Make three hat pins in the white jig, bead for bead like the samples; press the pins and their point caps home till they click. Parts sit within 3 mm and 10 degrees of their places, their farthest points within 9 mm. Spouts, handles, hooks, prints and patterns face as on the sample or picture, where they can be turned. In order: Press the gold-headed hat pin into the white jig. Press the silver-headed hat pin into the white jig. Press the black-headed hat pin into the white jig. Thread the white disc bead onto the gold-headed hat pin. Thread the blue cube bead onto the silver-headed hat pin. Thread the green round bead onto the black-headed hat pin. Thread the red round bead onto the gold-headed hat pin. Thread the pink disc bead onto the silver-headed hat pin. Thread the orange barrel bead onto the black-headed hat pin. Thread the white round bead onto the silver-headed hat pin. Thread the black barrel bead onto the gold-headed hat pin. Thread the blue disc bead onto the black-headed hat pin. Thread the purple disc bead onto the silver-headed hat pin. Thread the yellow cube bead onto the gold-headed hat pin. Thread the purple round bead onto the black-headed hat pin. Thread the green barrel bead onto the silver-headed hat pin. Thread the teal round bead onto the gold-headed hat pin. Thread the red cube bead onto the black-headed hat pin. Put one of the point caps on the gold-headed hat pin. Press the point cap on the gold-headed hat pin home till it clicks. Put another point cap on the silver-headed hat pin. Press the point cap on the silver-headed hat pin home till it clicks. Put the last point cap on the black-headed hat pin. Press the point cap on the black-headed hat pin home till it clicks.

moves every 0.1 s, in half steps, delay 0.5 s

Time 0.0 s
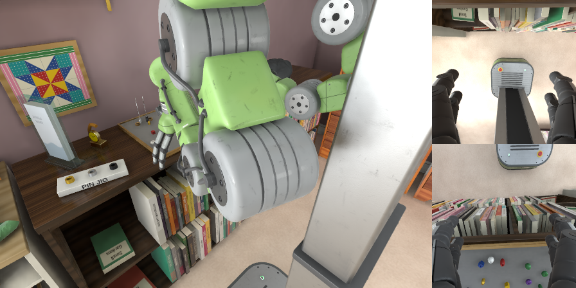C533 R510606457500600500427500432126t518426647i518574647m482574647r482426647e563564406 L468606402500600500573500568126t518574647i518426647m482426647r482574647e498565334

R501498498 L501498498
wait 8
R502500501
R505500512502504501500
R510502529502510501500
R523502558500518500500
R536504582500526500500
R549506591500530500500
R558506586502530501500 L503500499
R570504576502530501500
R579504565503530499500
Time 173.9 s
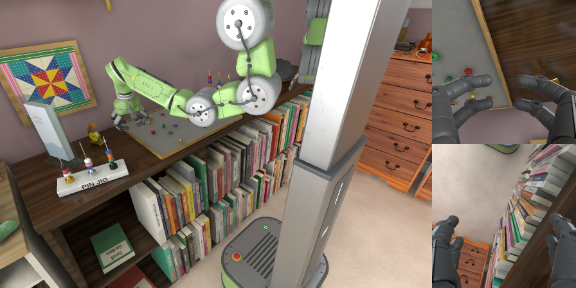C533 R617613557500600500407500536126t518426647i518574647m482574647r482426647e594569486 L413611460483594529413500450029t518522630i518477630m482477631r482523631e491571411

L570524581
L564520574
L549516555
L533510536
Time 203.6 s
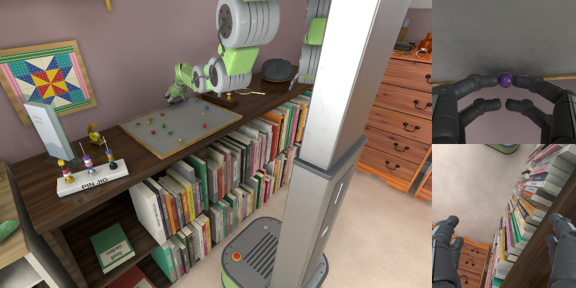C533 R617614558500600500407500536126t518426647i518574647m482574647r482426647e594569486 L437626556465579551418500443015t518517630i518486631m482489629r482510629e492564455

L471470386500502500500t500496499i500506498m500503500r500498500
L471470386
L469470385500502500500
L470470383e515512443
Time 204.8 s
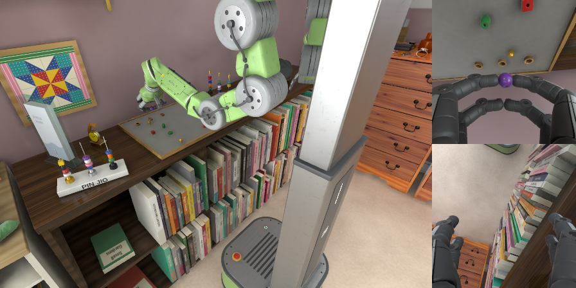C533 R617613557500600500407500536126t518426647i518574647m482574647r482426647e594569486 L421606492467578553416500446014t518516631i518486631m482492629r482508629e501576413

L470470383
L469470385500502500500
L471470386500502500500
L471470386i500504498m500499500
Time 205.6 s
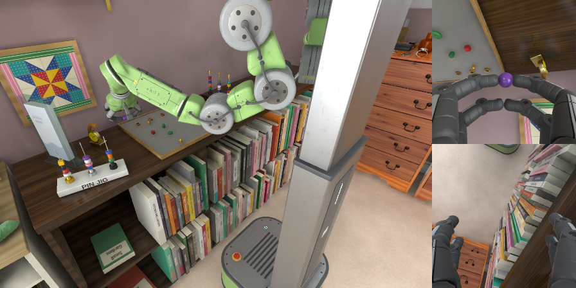C533 R617613557500600500407500536126t518426647i518574647m482574647r482426647e594569486 L409593446469578554414500449014t518516631i518486631m482492629r482508629e500572403

L496508476
hold
hold
hold
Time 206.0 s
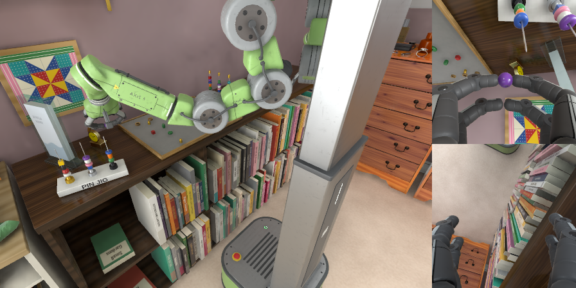C533 R617613557500600500407500536126t518426647i518574647m482574647r482426647e594569486 L404589424469579554413500451014t518516631i518486631m482491629r482508629e494568398

hold
hold
L503500499
hold
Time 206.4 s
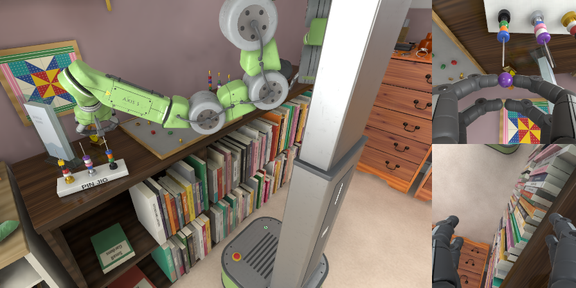C533 R617613557500600500407500536126t518426647i518574647m482574647r482426647e594569486 L402590417469579554413500450014t518516631i518486631m482491629r482509629e492568396

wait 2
L503508499
L504516500
L504518500
L503516499
L502526496
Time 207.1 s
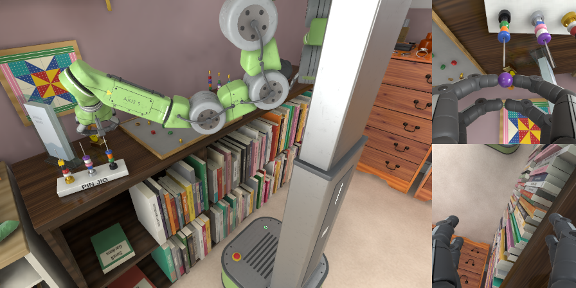C533 R617613557500600500407500536126t518426647i518574647m482574647r482426647e594569486 L402590417469579553413500450014t518516631i518486631m482491629r482509629e493568396

L501536498
L503546499
L503552499
L503548499
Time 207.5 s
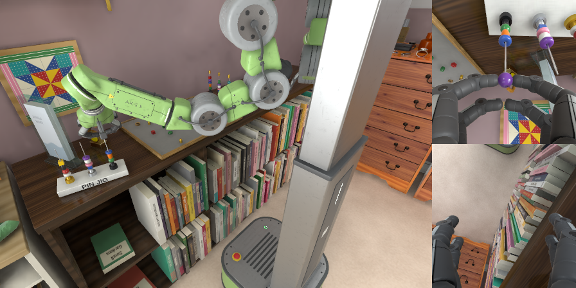C533 R617613557500600500407500536126t518426647i518574647m482574647r482426647e594569486 L403593418469579553413500450014t518516631i518486631m482491629r482509629e494570396

L501534498t500498499i500503499
L501516498t500499500i500501500
Lt500501500i500499500
Lt500501500i500499500m500498500r500502500
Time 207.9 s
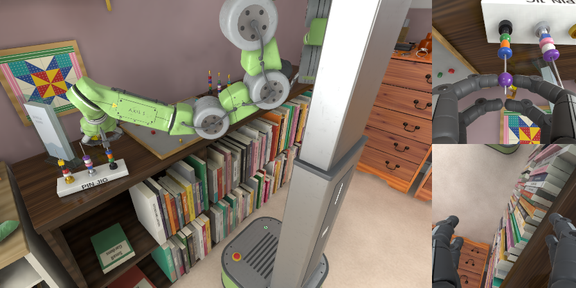C533 R617613557500600500407500536126t518426647i518574647m482574647r482426647e594569486 L403601418469579553413500450014t518516631i518486631m482491629r482509629e495572396

Lt500502499i500498499m500497500r500503500
Lt500503499i500498499m500496500r500504500
Lt500505500i500495500m500492501r500508501
Lt500503500i500495500m500491501r500509501
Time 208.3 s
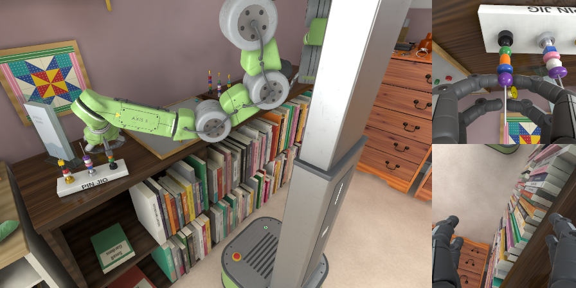C533 R617613557500600500407500536126t518426647i518574647m482574647r482426647e594569486 L403607418469579553413500450015t518517631i518485631m482491629r482509629e496575396

Lt500501500
Lr500504501
Lm500498501r500502501
hold
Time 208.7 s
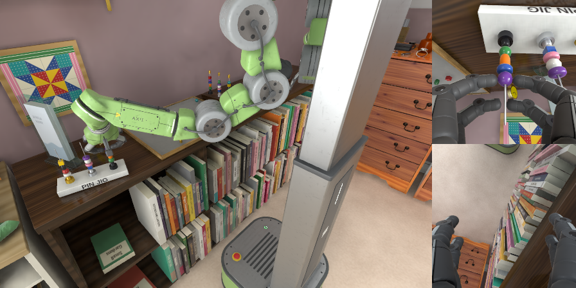C533 R617613557500600500407500536126t518426647i518574647m482574647r482426647e594569486 L403607418469579553413500450020t518520631i518483631m482488629r482512629e496575396

hold
Lm500499500
hold
hold
L503474499
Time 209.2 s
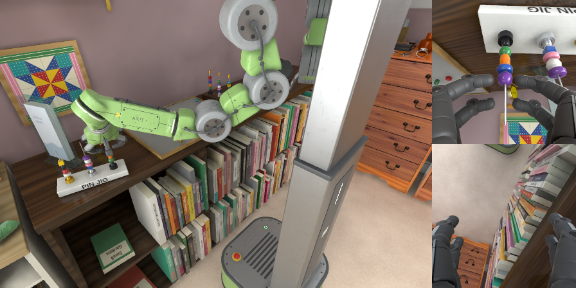C533 R617613557500600500407500536126t518426647i518574647m482574647r482426647e594569486 L403607418469579553413500450027t518521631i518479631m482479631r482520631e496575396

L502454505
L502460541498500499500
L506488583497500496500
L510512607494500495500
L512526613492500494500t500499500i500501500
L516530613491500496500
L522530611491500496500
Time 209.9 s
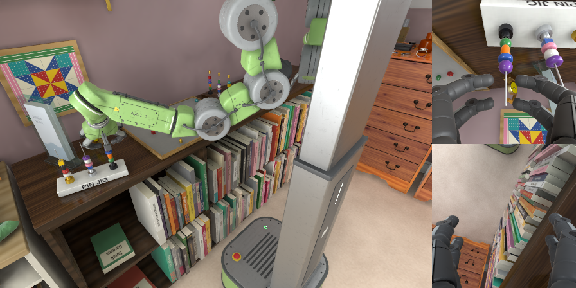C533 R617613557500600500407500536126t518426647i518574647m482574647r482426647e594569486 L403601421469579553413499450027t518521631i518479631m482479631r482520631e495573397

L530530608491502496500
L537532607492502494500
L545532604490500493500
L550532602489500495500i500501500m500501500r500499500
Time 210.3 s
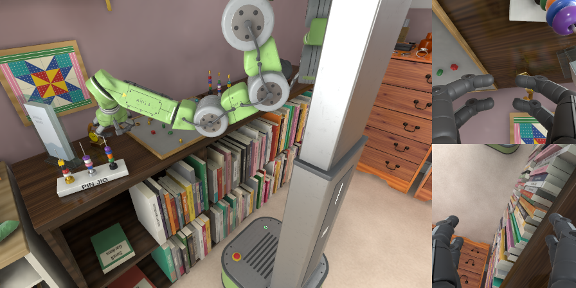C533 R617613558501600500407500536126t518426647i518574647m482574647r482426647e594569486 L405605443472583548413500450025t518521631i518479631m482479631r482520631e496574403

L555530601491500496500i500500499r500499500
L560530596492500494500i500499500r500499500
L562528588494500495500i500499500r500501500
L560526578494500495500r500501500
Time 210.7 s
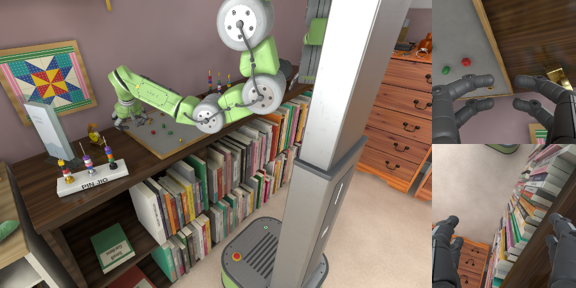C533 R617613557500600500407500536126t518426647i518574647m482574647r482426647e594569486 L411611463476587543413500451025t518521631i518480631m482479631r482520631e496575408

L547520559495500497500
L533512541496500498500
L517506520499502497500
hold
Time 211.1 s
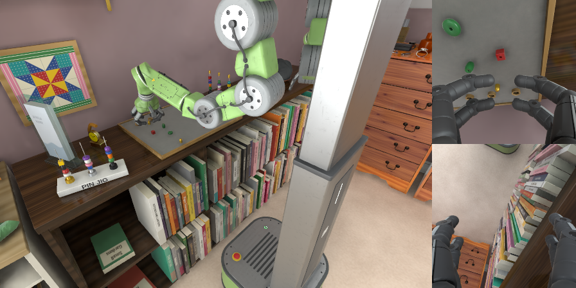C533 R617614558500600500407500536126t518426647i518574647m482574647r482426647e594569486 L423618483479591536413500450025t518520631i518480630m482480630r482520631e497575415

hold
hold
hold
hold
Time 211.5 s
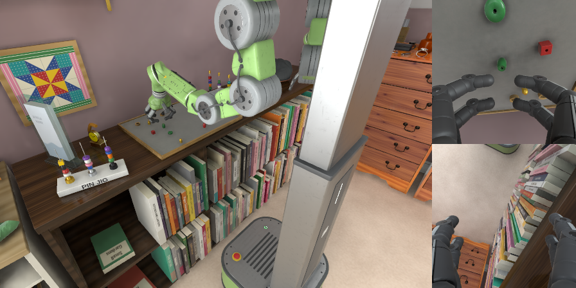C533 R617614558500600500407500536126t518426647i518574647m482574647r482426647e594569486 L432622495481593532413499450025t518520631i518479630m482480630r482521631e498575420

L499498497
hold
hold
hold
L502516496
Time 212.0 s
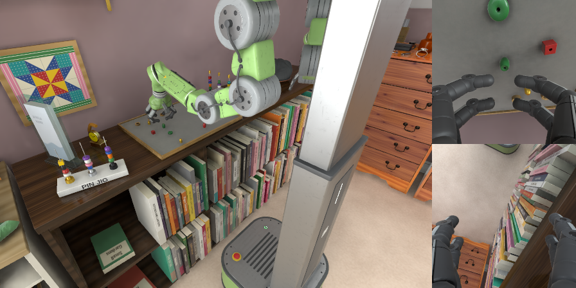C533 R617614558500600500407500536126t518426647i518574647m482574647r482426647e594569486 L432622495482593533413500451025t518520631i518479630m482480630r482521631e498574420

L503532495
L503540495
L502534496
L501520498
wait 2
Lt500497500i500503500m500503500r500497500
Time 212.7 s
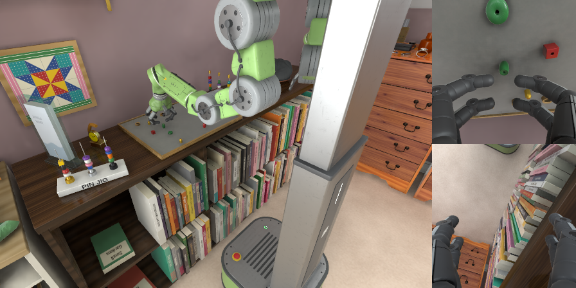C533 R617614558500600500407500536126t518426647i518574647m482574647r482426647e594569486 L432625495482593533413500451025t518520631i518479630m482480630r482521631e498575420

Lt500495500i500505500m500505500r500495500
Lr500495500
Lt500496500i500505500m500505500r500495500
Li500505500m500505500r500495500
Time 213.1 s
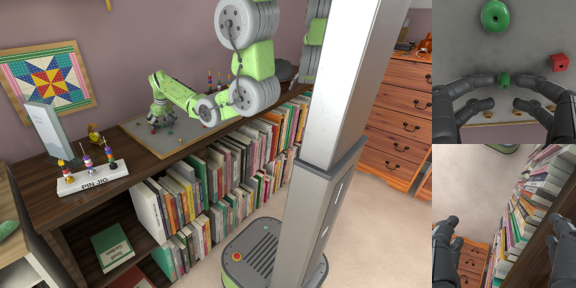C533 R617614558500600500407500536126t518426647i518574647m482574647r482426647e594569486 L432630495482593533413500451025t518520631i518479630m482480630r482521631e498577420

Lt500497500i500505500m500505500r500495500
Lt500497500i500505500m500504500r500495500
Lt500500499i500502499m500501499r500499499
Lt500499498i500505497m500503498r500497498
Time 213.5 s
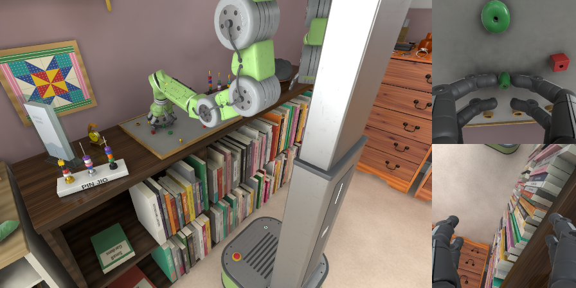C533 R617614558500600500407500536126t518426647i518574647m482574647r482426647e594569486 L432630495482593533413500451015t518515631i518484630m482485630r482516631e498577420

Lt500498497i500506496m500504497r500496497
Lt500495498i500507497m500505498r500495498
hold
Lm500503499r500497499
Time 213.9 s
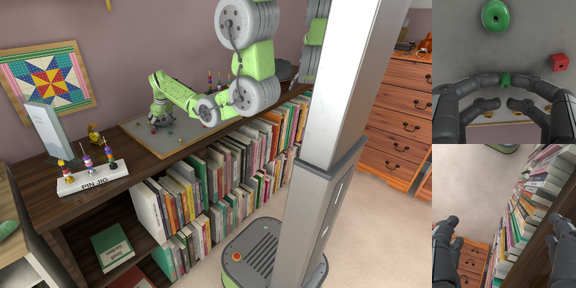C533 R617614558500600500407500536126t518426647i518574647m482574647r482426647e594569486 L432630495482593533413500451011t518514631i518487631m482489630r482511631e498577420

hold
hold
L496480489
L489462477
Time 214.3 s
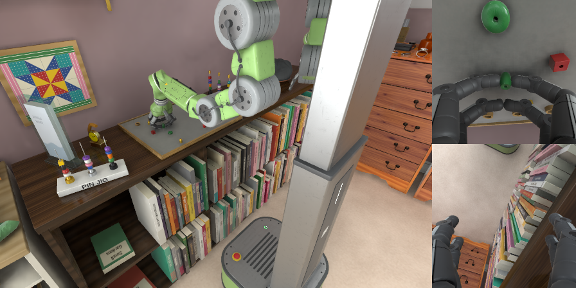C533 R617614558500600500407500536126t518426647i518574647m482574647r482426647e594569486 L432630495482593533413500451010t518514630i518488630m482493628r482507628e498577420

L480452459
L473454442
L463454426
L457456415
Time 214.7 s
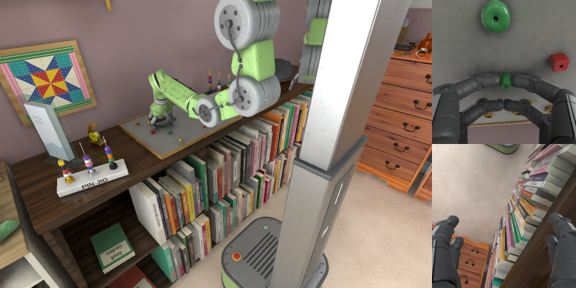C533 R617614558500600500407500536126t518426647i518574647m482574647r482426647e594569486 L432630495482593533413500451009t518514631i518488630m482493628r482507628e498577420

L454458408
L453460406
L453460406
L454460406
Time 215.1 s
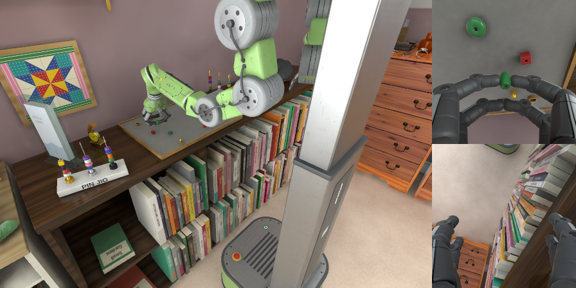C533 R617614558500600500407500536126t518426647i518574647m482574647r482426647e594569486 L427621486482593533413500451009t518514631i518488630m482493628r482507628e498575417

L453460406
L453460406
L453460406
L453458406
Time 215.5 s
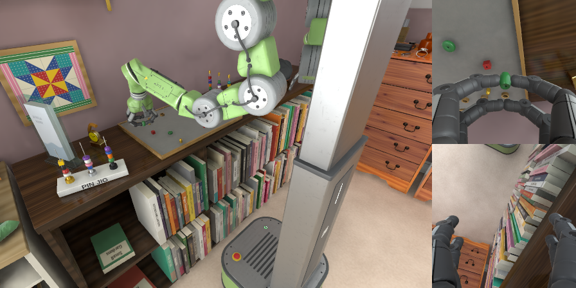C533 R617613557500600500407500536126t518426647i518574647m482574647r482426647e594569486 L416611465482592533413501451009t518514631i518488630m482493628r482507628e495572411

L454460406
L454458406
L454460406
L454462406
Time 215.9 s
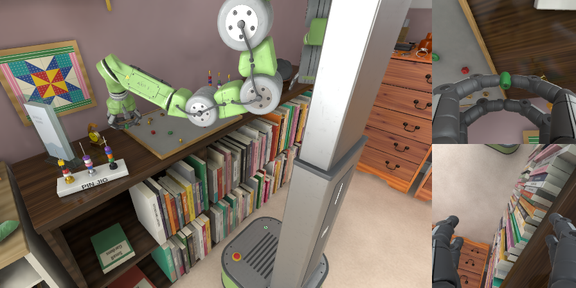C533 R617613557500600500407500536126t518426647i518574647m482574647r482426647e594569486 L408604448482592534413501451009t518514631i518488630m482493628r482507628e491569408

L456468412
L459474420
L472488439
L483502458
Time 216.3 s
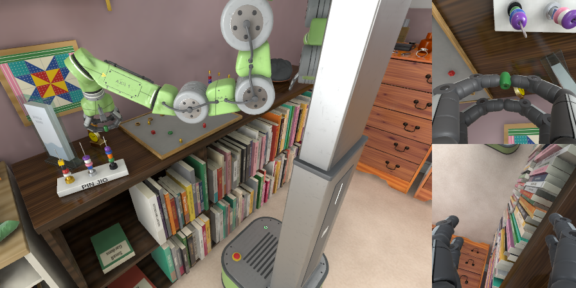C533 R617613557500600500407500536126t518426647i518574647m482574647r482426647e594569486 L397595427482592533413501451009t518514631i518488630m482493628r482507628e481562402

L494506481
hold
L503498499499498502500
hold
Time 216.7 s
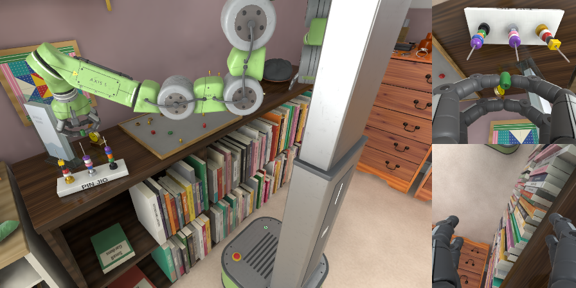C533 R617613557500600500407500536126t518426647i518574647m482574647r482426647e594569486 L389590412482593533413501451009t518514631i518488630m482493628r482507628e474557397

hold
hold
hold
L504498502
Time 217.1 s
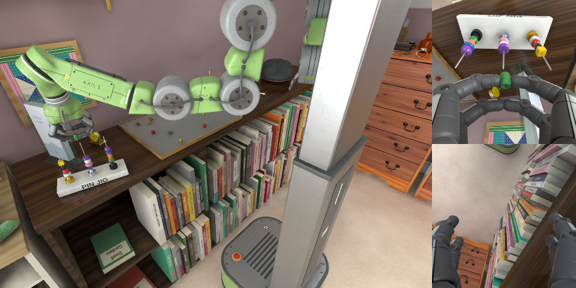C533 R616613557500600500407500536126t518426647i518574647m482574647r482426647e594569486 L387591409482593533413501451009t518514631i518488630m482493628r482507628e471556395

hold
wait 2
L503508499
L504516500
L504520500
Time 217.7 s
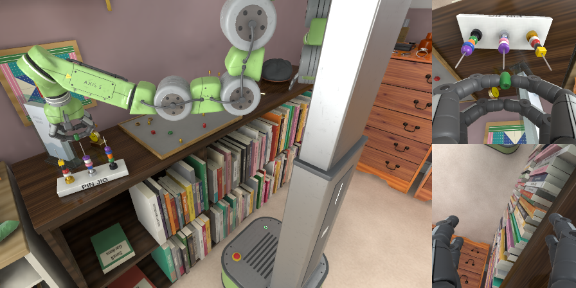C533 R616613557500600500407500536126t518426647i518574647m482574647r482426647e594569486 L387591409481593533413500450009t518514631i518488630m482493628r482507628e472557395

L502518501
L503524499
L503534499
L503546499
L501548498
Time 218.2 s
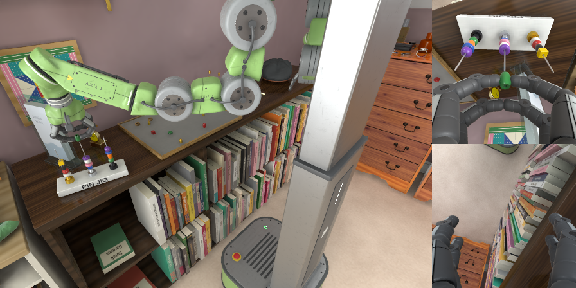C533 R617613557500600500407500536126t518426647i518574647m482574647r482426647e594569486 L387593409481593533413500450009t518514631i518488630m482493628r482507628e472558395

L501542498
L503532499t500497498i500505497r500499499
L503516499t500499499i500502499m500501500r500499500
L503504499t500501500i500499500m500499500r500501500
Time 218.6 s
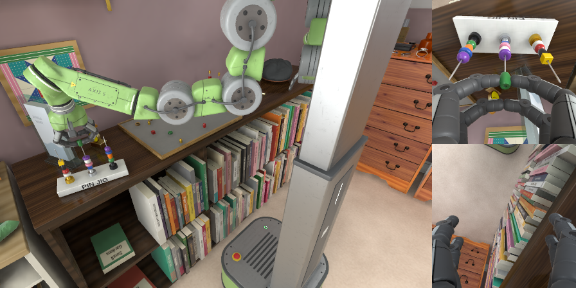C533 R617613557500600500407500536126t518426647i518574647m482574647r482426647e594569486 L387598409481593533413500450009t518514631i518488630m482493628r482507628e473560396

Lt500501500m500498500r500501500
Lt500502500i500498500m500498500r500502500
Lt500503500i500498500m500497500r500503500
Lt500505500i500494500m500493501r500508501
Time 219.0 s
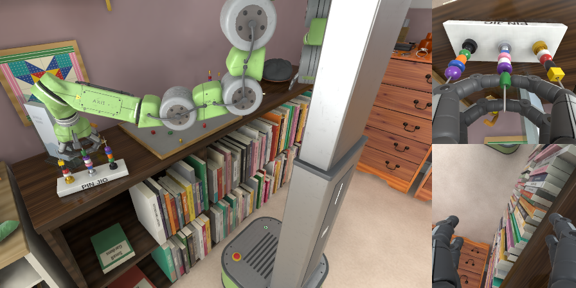C533 R616613557500600500407500536126t518426647i518574647m482574647r482426647e594569486 L387607409482593533413500450009t518514631i518488630m482493628r482507628e474565396

Lt500503500i500495500m500492501r500509501
Lt500501500m500493502r500507502
Lt500499500i500499500m500495501r500504501
Lm500497501r500502501
hold
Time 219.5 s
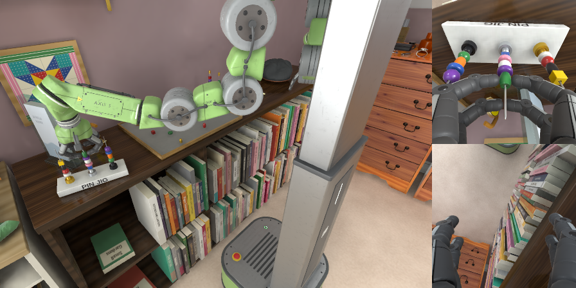C533 R617613557500600500407500536126t518426647i518574647m482574647r482426647e594569486 L387608409481593533413500450014t518516631i518486631m482491628r482509628e475565396

hold
Lr500501500
hold
L503494499
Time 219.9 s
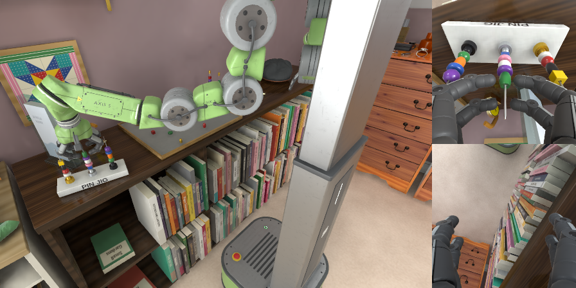C533 R617613557500600500407500536126t518426647i518574647m482574647r482426647e594569486 L387608409481593533413500450022t518519631i518481631m482483630r482517630e475565396

L503476499
L503452504
L505434527500502500500
L509432555500504500500
L514456585503508499500
L519484603504512500500
